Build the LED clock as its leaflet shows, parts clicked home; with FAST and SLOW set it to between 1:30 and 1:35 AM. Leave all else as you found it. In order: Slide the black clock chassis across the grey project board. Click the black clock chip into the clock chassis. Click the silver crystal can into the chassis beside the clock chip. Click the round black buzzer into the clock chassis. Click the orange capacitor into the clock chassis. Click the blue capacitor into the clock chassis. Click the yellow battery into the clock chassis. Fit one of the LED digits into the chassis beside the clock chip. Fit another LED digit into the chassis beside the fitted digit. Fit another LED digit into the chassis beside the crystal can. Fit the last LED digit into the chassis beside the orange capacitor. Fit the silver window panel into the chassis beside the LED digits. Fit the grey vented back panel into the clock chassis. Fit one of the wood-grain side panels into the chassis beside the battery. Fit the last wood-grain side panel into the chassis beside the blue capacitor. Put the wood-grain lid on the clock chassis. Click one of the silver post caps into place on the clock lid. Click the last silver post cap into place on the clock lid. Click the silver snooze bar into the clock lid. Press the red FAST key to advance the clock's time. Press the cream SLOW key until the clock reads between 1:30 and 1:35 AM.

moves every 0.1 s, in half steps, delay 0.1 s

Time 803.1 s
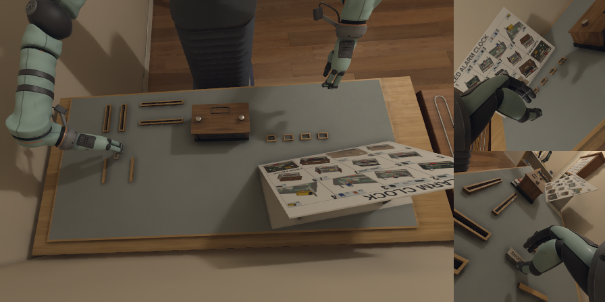C575 R400655296501600500599499484029t512519605i520560605m506560605e380601369 L563633338500600500505500600021t513478605i520444606m505444605e610564416

R499496503
hold
hold
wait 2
R502496503
hold
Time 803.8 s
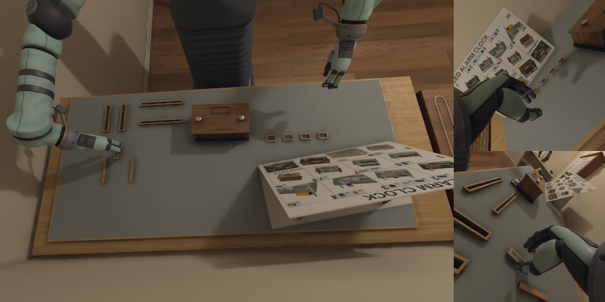C575 R400655296501600500599499484029t512519605i520560605m506560605e380601369 L563633338500600500505500600021t513478605i520444606m505444605e610564416

hold
hold
R501506502501498502500
R501514502
R501518502
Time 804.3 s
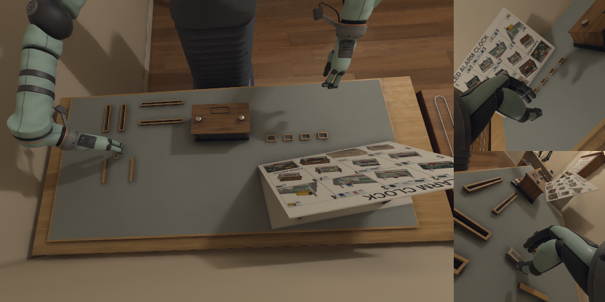C575 R401656296500600500599500485029t512519605i520560605m506560605e381601368 L563633338500600500505500600021t513478605i520444606m505444605e610564416

R501518502
R501514502
R500510504
hold
hold
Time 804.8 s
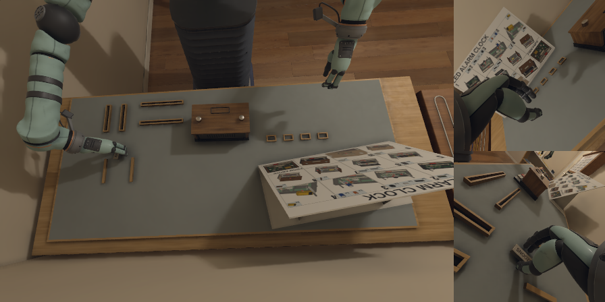C575 R401661296500600500599500485029t512519605i520560605m506560605e384603367 L563633338500600500505500600021t513478605i520444606m505444605e610564416

hold
Rt500506500i500495500m500495500
hold
Rt500506500i500495500m500494500
Rt500505500i500495500m500494500
